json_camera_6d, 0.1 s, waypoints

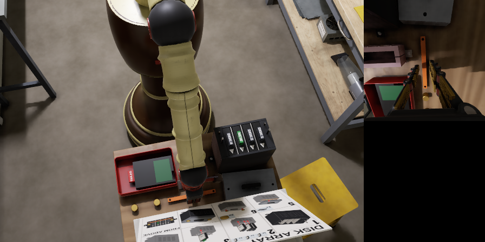R 35 260 1226, 1 41 91, 20 89 -41, 30. Base. Camera 1260, -2 -43 -90
{"arm": {"position": [0.035, 0.260, 1.226], "rotation": [0.981, -0.183, 0.069, 0.195, 0.892, -0.409], "gripper": 0.030}, "base": [0.000, 0.000, 0.000]}

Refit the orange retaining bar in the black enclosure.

{"arm": {"position": [0.035, 0.264, 1.235], "rotation": [0.981, -0.184, 0.068, 0.195, 0.889, -0.414], "gripper": 0.028}, "base": [0.000, -0.001, 0.000]}
